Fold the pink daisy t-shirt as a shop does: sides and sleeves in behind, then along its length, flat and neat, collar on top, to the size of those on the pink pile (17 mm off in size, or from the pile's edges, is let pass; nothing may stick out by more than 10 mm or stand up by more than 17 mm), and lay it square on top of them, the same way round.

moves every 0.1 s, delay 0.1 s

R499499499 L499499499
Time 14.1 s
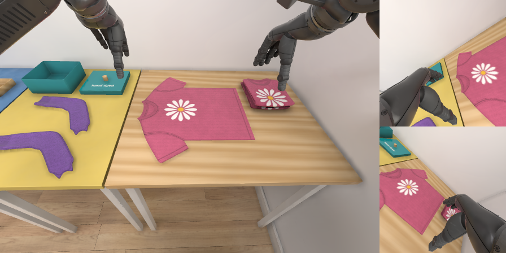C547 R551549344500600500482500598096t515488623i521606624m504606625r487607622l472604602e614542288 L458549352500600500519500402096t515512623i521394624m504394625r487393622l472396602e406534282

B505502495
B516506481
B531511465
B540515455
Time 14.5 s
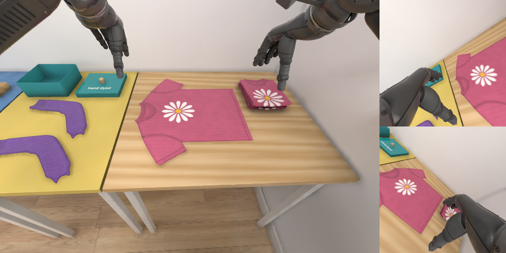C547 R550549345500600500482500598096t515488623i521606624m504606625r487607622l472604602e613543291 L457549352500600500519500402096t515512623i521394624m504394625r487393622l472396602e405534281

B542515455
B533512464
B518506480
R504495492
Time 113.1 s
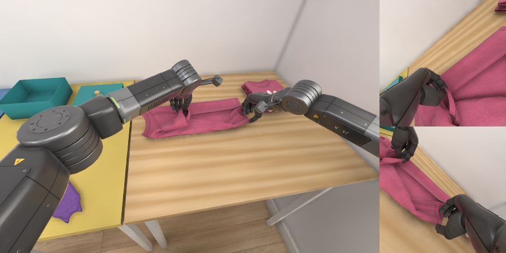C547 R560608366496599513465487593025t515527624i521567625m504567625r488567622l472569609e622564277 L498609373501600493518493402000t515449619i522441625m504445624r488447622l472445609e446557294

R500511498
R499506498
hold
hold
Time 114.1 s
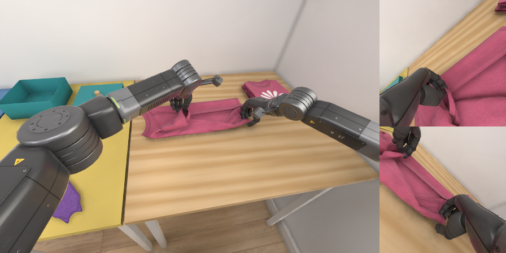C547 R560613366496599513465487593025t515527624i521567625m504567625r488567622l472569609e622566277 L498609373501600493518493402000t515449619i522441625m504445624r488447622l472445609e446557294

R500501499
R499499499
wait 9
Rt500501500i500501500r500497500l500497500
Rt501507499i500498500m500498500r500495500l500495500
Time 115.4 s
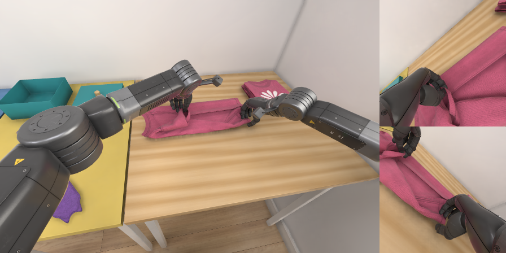C547 R560613366496599513465487593025t515527624i521567625m504567625r488567622l472569609e622566277 L498609373501600493518493402000t515449619i522441625m504445624r488447622l472445609e446557294

R499500498t501515497i500494499m500496499
Rt502521493i499489497m500494498r500497500
R499499499t502519493i499489497m500493498r500497500l501498500
R499499499t502516493i499490497m500493498r500497500l501497500
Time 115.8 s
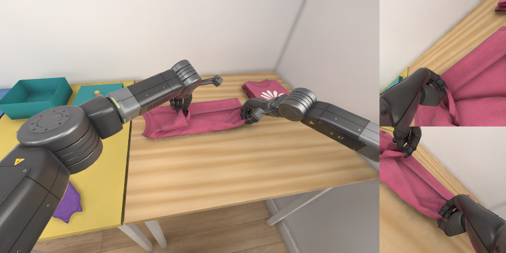C547 R560614366496599513465487593003t516543620i521560623m504562624r488562622l472564609e622566277 L498609373501600493518493402000t515449619i522441625m504445624r488447622l472445609e446557294

R499500499t501510496i500493498m500496499
R499500499t501507498i500494499r500498500l500498500
R499500499t500503499i500496499m500498500r500498500l500498500
R499500499t500499501i500497500m500499501r500498500l500498500
Rt500497501i500499500r500498500l500498500
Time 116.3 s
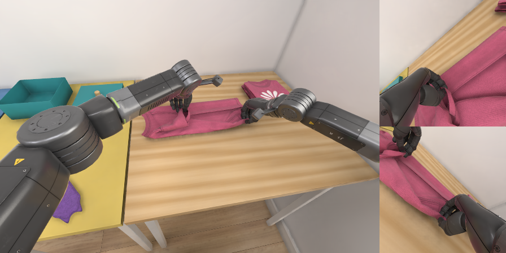C547 R560614366496599513465486593001t516543621i520560624m504560625r488558622l473560609e622566277 L498609373501600493518493402000t515449619i522441625m504445624r488447622l472445609e446557294

Rt499496502
R499501499t499496502r500498500l500498500
Rt499496501i500501500l500499500
R499500499t500498501i500501501m500501500
R499500499500500500500t500496501r500502500l500502500
Ri501499501m500500501r500503500l500503500
R499501499t500503499m500498500r500499500l500499500
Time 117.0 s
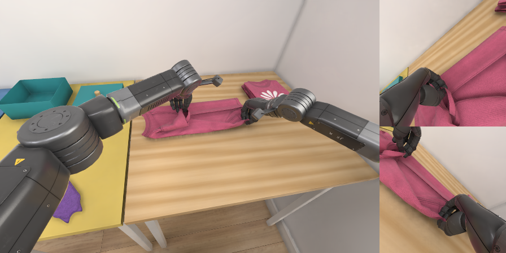C547 R560614366495599513466486593006t515538623i520559625m504560625r488557622l473559609e622566277 L498609373501600493518493402000t515449619i522441625m504445624r488447622l472445609e446557294

Rt501511497i500496499m501496499
R499501498t501514495i499495497m501495498l500497500
R498500498t502519492i499491496m500494497r500498500l500498500
R499500498t502519491i500490496m500494497
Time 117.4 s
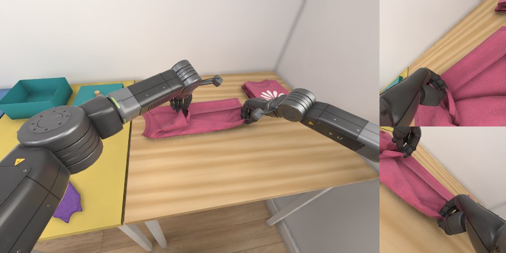C547 R560614366495599513466486593001t515542622i521558624m504558625r488555622l472557609e622566277 L498609373501600493518493402000t515449619i522441625m504445624r488447622l472445609e446557294

Rt504525487i500486494m500492496
Rt504527486i499485494
R499501499i499484494m501491497
Rt504527486
Rm501491496
Rt504528485i499483493m500490496r500499500l500499500
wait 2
Rl500499500
R499498499t503529485
R499496498499500500500
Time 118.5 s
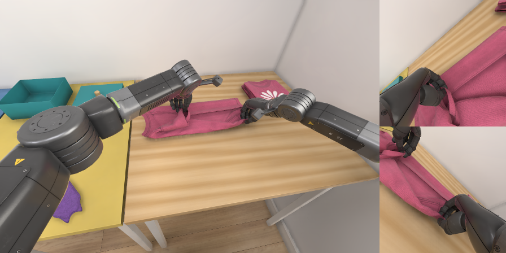C547 R560614366495599513466486593000t516542623i523558625m504557625r488553622l472555609e622566277 L498609373501600493518493402000t515449619i522441625m504445624r488447622l472445609e446557294

R499494498498501500500
R499491498498502499500i497482493r500499500
R499488498498502499500
R500487499498502499500m501489495l500499500
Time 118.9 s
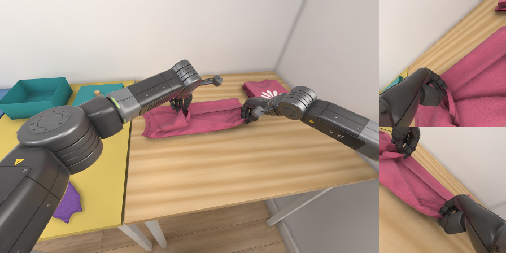C547 R560612366496599511467488594000t516543623i522559625m504557625r488553622l472554609e621566278 L498609373501600493518493402000t515449619i522441625m504445624r488447622l472445609e446557293

R500487499498502499500
R500486501498503499500i500481492
R500486501498504499500
R500487502499504500500
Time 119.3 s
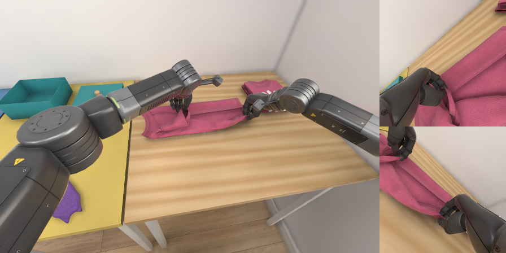C547 R560608366497600509469491595000t516543623i521559625m504556625r488552622l472554609e621564279 L498609373501600493518493402000t515449619i522441625m504445624r488447622l472445609e446557294

R500487502499503500500t503529484
R500488503499503500500
R500489503499503499500
R499490503499503499500
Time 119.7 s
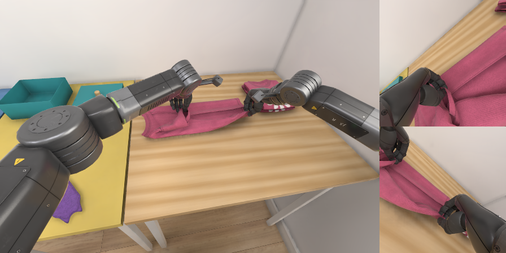C547 R560603367498600507474493596000t517543623i523559625m504556625r488552622l472554609e620563281 L498609373501600493518493402000t515449619i522441625m504445624r488447622l472445609e446557294

R499493502
R499495501500501500500
hold
hold
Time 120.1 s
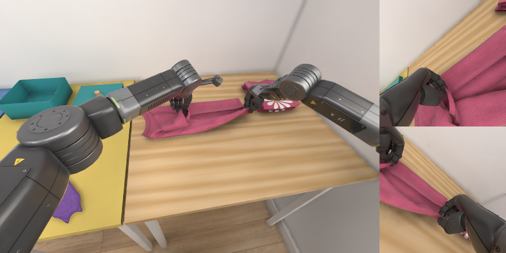C547 R560601368499600506477494597000t517543623i523559625m504556625r488552622l472554609e618563282 L498609373501600493518493402000t515449619i522441625m504445624r488447622l472445609e446557293

hold
R499497500 L499497498
R499496502500501500500 L499495496
R499494503 L499494495
R499493503499501500500 L500493494501500500500
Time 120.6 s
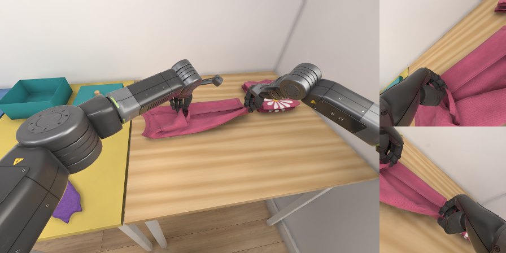C547 R560600369498600506477494597000t517543623i523559625m504556625r488552622l472554609e618563283 L498608372501600493518493402000t515449619i522441625m504445624r488447622l472445609e446557294

R498493503 L500493494
R498493504499501500500 L500492494
R498492505499501499500 L500492493
R498491505499501499500 L500491493501500500500
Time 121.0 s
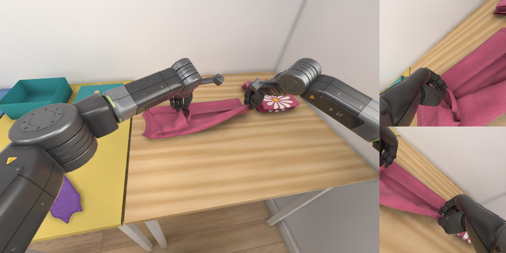C547 R560599370498600505478495597000t517543623i523559625m504556625r488552622l472554609e617563284 L498606371501600494518494402000t515449619i522441625m504445624r488447622l472445609e444556294

R498491505499501499500 L500490492
R498491505499501500500 L500490493
R498490505499501500500 L500490493
R498491505499502500500 L500491493501500500500
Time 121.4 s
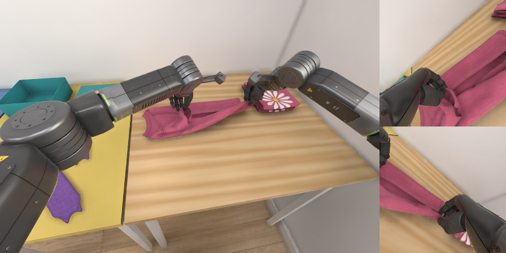C547 R560596373499600503479497598000t517543623i523559625m504556625r488552622l472554609e615562287 L498603368501600495518495402000t515449619i522441625m504445624r488447622l472445609e442555294

R498492505 L500491493
R498492505499501499500 L500492493
R499492504499501499500 L500492494
R498493503 L500493494
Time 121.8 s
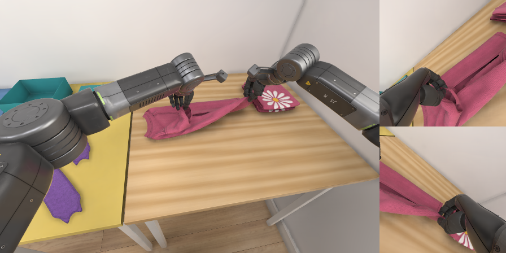C547 R559593375500600502481498598000t517543623i523559625m504556625r488552622l472554609e612561290 L498600366501600496518496402000t515449619i522441625m504445624r488447622l472445609e440553293

R498494503499501500500 L500493495501500500500
R499494502 L499494495
R499495501 L499496497
hold
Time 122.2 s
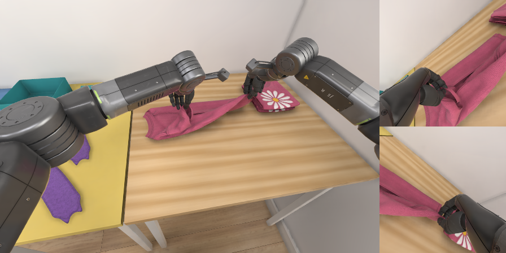C547 R559591377500600501482499598000t517543623i523559625m504556625r488552622l472554609e611560291 L499597365501600497518497402000t515449619i522441625m504445624r488447622l472445609e439552293

hold
hold
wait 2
R500501497 L499498497
R500503495 L500497495
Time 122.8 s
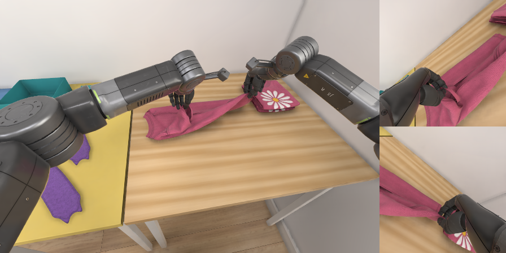C547 R559590377500600501482499598000t517543623i523559625m504556625r488552622l472554609e610560292 L499597364501600497518497402000t515449619i522441625m504445624r488447622l472445609e439552293

R501505493501500500500 L500496493501500500500
R501505492502500500500 L501496493
R502506491 L501496492501500500500
R501507491502500501500 L501496492501500500500
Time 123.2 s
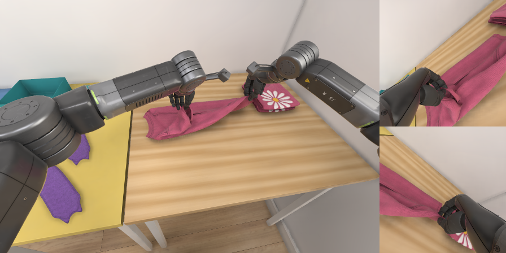C547 R559593375500600502482498598000t517543623i523559625m504556625r488552622l472554609e612561290 L499596363501600497518497402000t515449619i522441625m504445624r488447622l472445609e437552293

R502508491502500501500 L501496491
R502509490502500500500 L501496490501500500500
R501509490502500500500 L501496490e498495500
R501509489503500500500 L501495490501500500500
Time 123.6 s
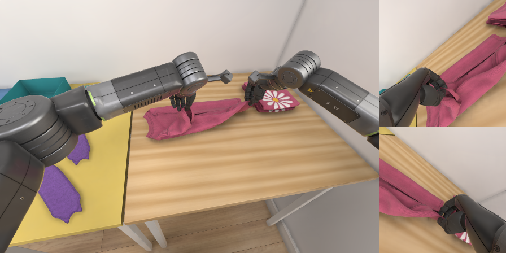C547 R560596372499600504482496598000t517543623i523559625m504556625r488552622l472554609e615562286 L500595360500600499518499402000t515449619i522441625m504445624r488447622l472445609e436552293

R501510489503500501500 L501495489
R502510489503500501500 L502496488
R502510490503500501500 L502496489
R502510490503500500500 L502496489
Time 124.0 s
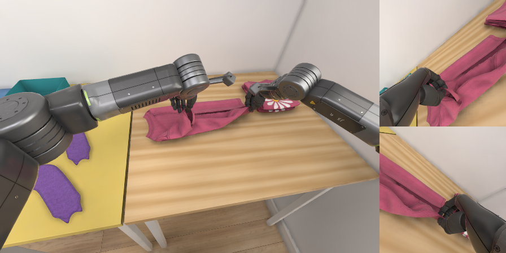C547 R561601368498600508482492598000t517543623i523559625m504556625r488552622l472554609e619563282 L501594356500600500518499402000t515449619i522441625m504445624r488447622l472445609e434550293

R502511490503500500500 L501496489
R501510490503500500500 L501496489
R501510490504500501500 L501496490
R501509491504500501500 L502496490
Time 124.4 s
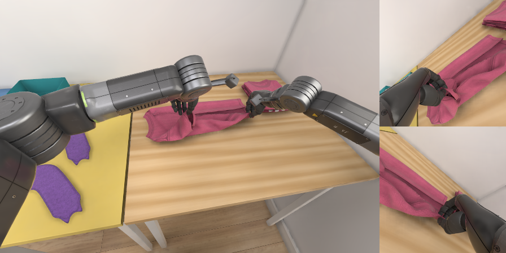C547 R562605365498599512482488598000t517543623i523559625m504556625r488552622l472554609e622564278 L501593352500600500518499402000t515449619i522441625m504445624r488447622l472445609e434550293

R501509491503500501500 L502497490
R501508492503500500500 L502497490
R501507493503500500500 L501497492
R501506493 L500497492
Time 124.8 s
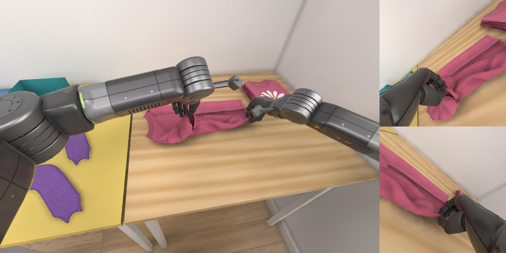C547 R562608363497599516483484597000t517543623i523559625m504556625r488552622l472554609e624564274 L502592349500600499518499402000t515449619i522441625m504445624r488447622l472445609e433550293

R501505494502500501500 L500498493
R500504495502500501500 L500498494
R500503497
hold
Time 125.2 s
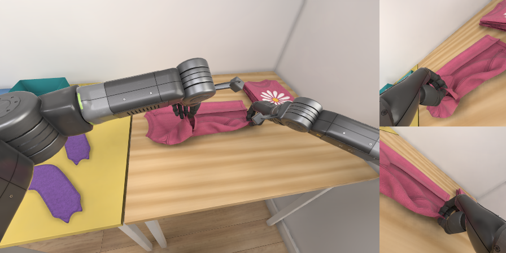C547 R563612361496598520483480596000t517543623i523559625m504556625r488552622l472554609e625564272 L503592347500600499518499402000t515449619i522441625m504445624r488447622l472445609e433550293

hold
R499498499 L500499498
hold
hold
